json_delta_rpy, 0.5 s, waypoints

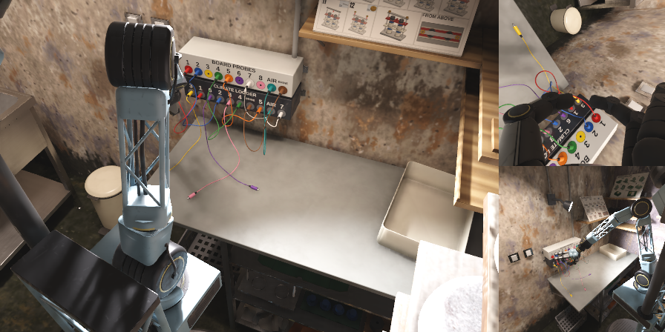R 598 415 373, 39 58 -72, 20 71 68, 24, tips 0 -25 158, 30 125 157, 0 23 160, -30 125 157. Base. Camera -249 -486 1239, 59 37 -72, 52 -85 -2

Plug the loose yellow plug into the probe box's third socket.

{"arm": {"position": {"x": -54.5, "y": -6.0, "z": -29.7}, "rotation": {"roll": -14.7, "pitch": 7.0, "yaw": -30.3}, "thumb": {"thumb_x": 0.0, "thumb_y": -0.5, "thumb_z": -0.2}, "index": {"index_x": 0.0, "index_y": 0.0, "index_z": 0.1}, "middle": {"middle_x": 0.0, "middle_y": -0.1, "middle_z": 0.1}, "ring": {"ring_x": 0.0, "ring_y": 0.5, "ring_z": 0.1}}}
